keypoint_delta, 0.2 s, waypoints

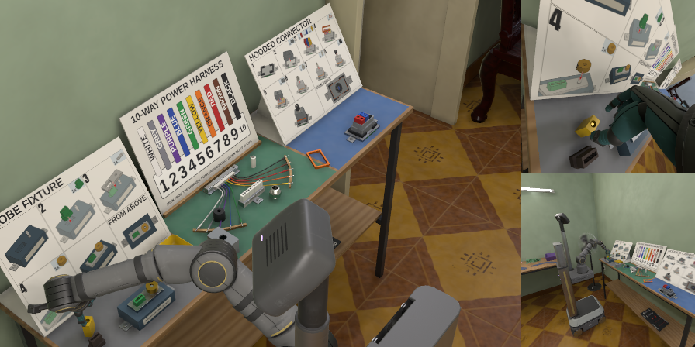R -424 1304 1081, 0 100 0, 9 0 100, 27, tips 13 12 104, 13 67 105, 5 37 63. Base. Camera 1372, -1 64 77, 100 2 0

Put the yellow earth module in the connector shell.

R498502498499501500499501500t500500500i500500500m500500499 B500500500
